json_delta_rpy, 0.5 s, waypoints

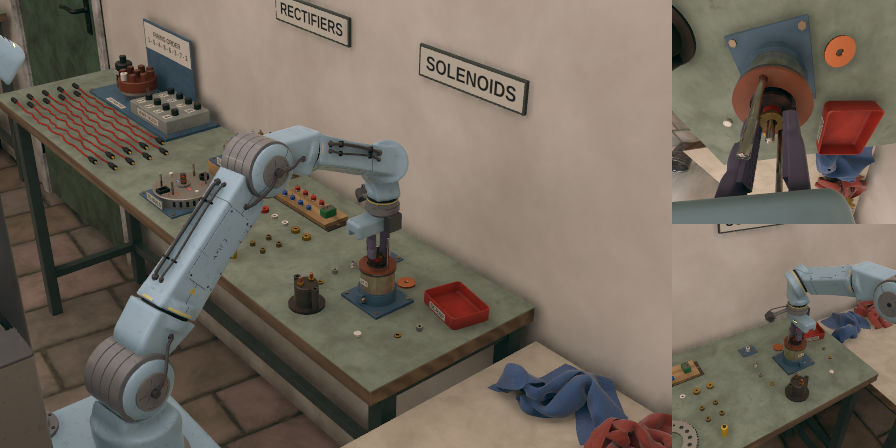R 668 88 119, 0 0 -100, 100 0 0, 21. Camera -399 -1164 1080, 53 70 -48, 79 -61 -1

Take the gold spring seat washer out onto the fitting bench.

{"arm": {"position": {"x": -0.2, "y": 0.0, "z": 29.4}, "rotation": {"roll": 0.0, "pitch": 0.2, "yaw": -0.2}, "grip": 0.20}}
